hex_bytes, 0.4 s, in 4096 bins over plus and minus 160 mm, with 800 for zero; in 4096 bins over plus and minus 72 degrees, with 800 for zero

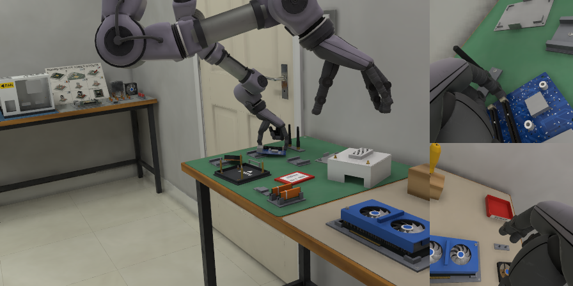R 239 173 832, 0 100 0, 100 0 -3, 96, tips 15 -12 123, 26 105 124, 5 106 125, -16 106 122, -40 102 103. L 181 454 1582, -9 99 -6, -99 -9 7, 50, tips 15 -2 124, 25 -91 125, 5 -43 74, -11 -40 66, -27 -38 60. Base. Camera 475, -2 26 96, 100 7 0

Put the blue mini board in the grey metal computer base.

8008008008008008000008008008008008008008008008008008008008008008008038017FA800800800A998186AE7CF7E095D7C08007FF7C47FF7FF7CA7FC8017DB800800800
